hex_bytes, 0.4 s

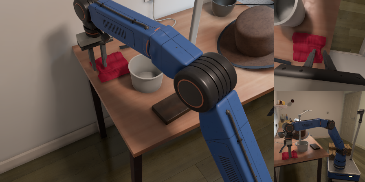R -168 782 831, 0 100 0, -88 0 -47, 34. Camera 1559, -1 75 66, 100 2 0

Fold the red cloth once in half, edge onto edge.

81D8818E68028057DBBB2
